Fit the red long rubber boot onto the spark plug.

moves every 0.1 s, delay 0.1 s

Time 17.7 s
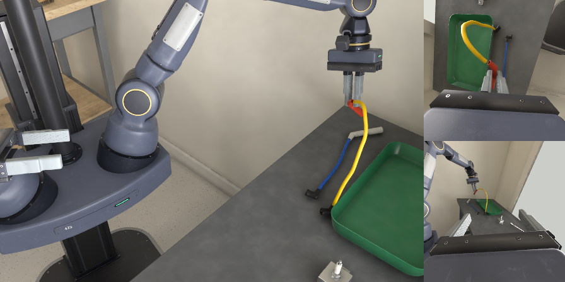C540 R436612381598507520521467408110e324576415 L578647453503591458421528555010e500580487

L495499468486489510500
L494499468487490510500
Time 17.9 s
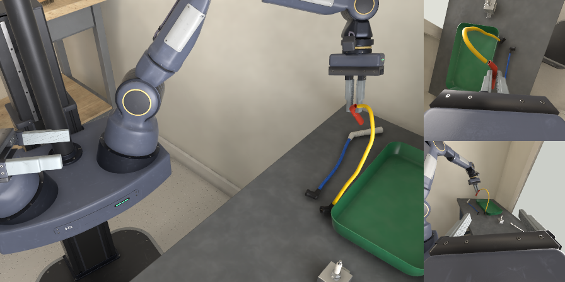C540 R436612381598507520521467408110e324576415 L577647446500586450415526546010e501581487

L494499469487490510500
L494500469487490510500
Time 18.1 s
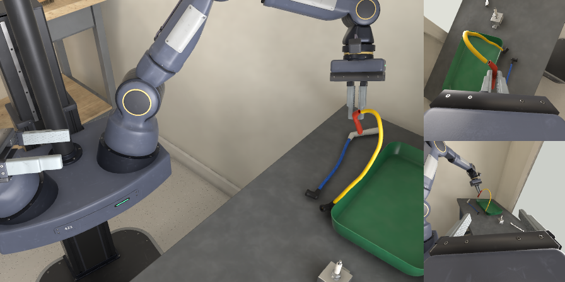C540 R436612381598507520521467408110e324576415 L576647440498581442410524537010e502582487

L494500469487490510500
L494500468486490510500
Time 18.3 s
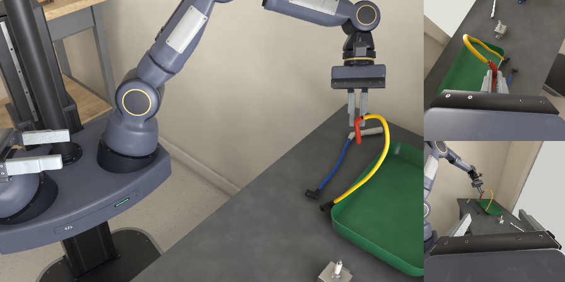C540 R436612381598507520521467408110e324576415 L575647433496576435406520528010e503583486

L494500468486489510500
L494501468486489510500
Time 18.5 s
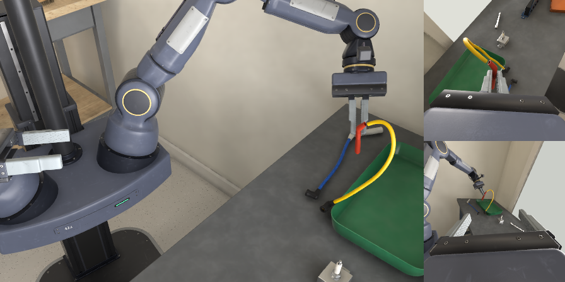C540 R436612381598507520521467408110e324576415 L574647426496569427403515520010e504583486

L494502468487490510500
L495504469488491509500
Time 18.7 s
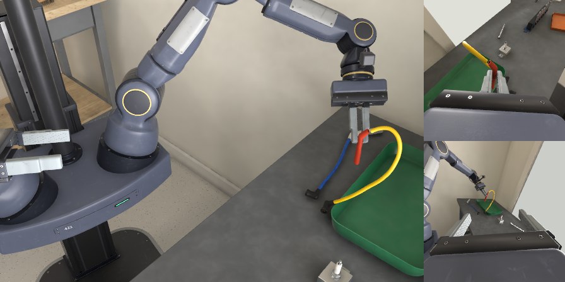C540 R436612381598507520521467408110e324576415 L573648420497561421401510511010e505584486

L495505469489491508500e506506502
L495507470492494505500
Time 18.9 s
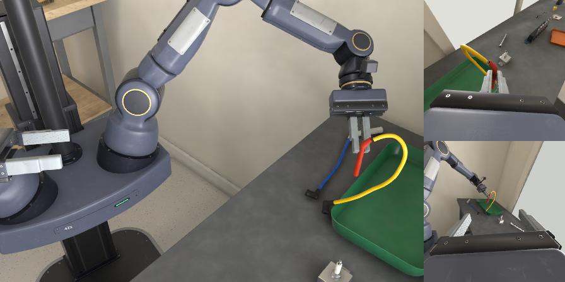C540 R436612381598507520521467408110e324576415 L572649413498554416400504504010e506585486

L495510473495496503500
L496510478
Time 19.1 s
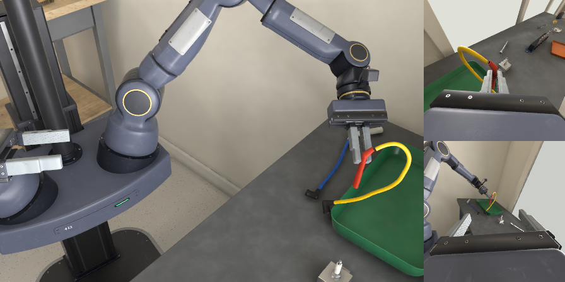C540 R436612381598507520521467408110e324576415 L571651407500550413400500500010e508587486

L497510485
L498505493
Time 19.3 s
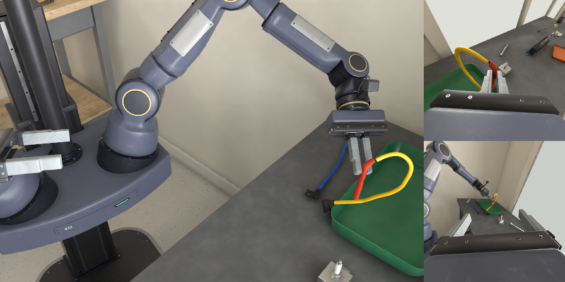C540 R436612381598507520521467408110e324576415 L571653403500549413400499499010e509588485

L498501499
hold
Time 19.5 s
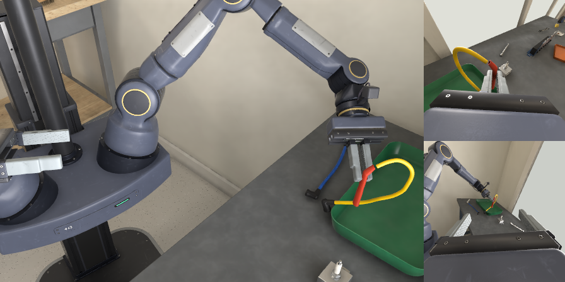C540 R436612381598507520521467408110e324576415 L571655401501549413400499499010e509588484

hold
hold
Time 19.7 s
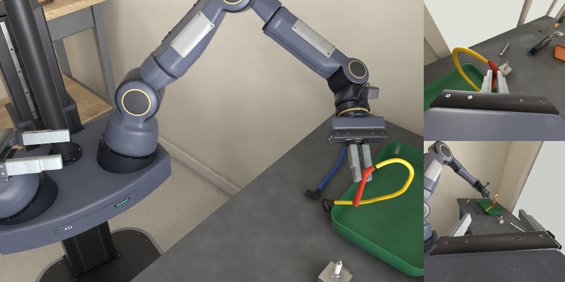C540 R436612381598507520521467408110e324576415 L571655402501549413400499499010e509588484

L495499491
L490499481
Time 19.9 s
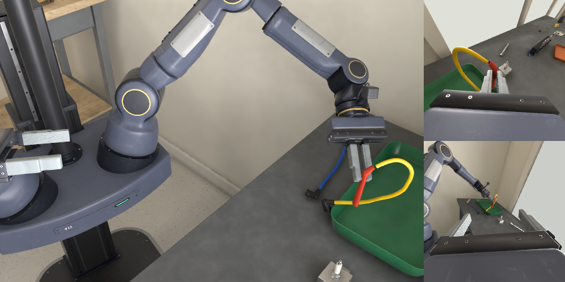C540 R436612381598507520521467408110e324576415 L571655402501549413400499499010e509588484

L484500470499500500500
L482500465
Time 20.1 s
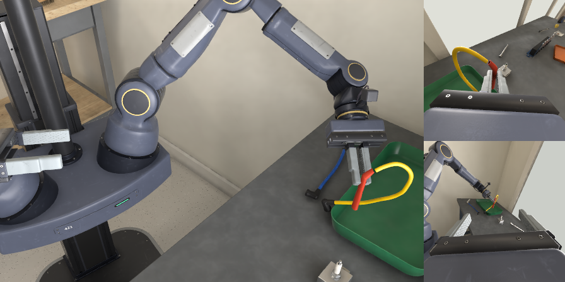C540 R436612381598507520521467408110e324576415 L568655397500549413400499499010e509588482

L480500461
L481500462
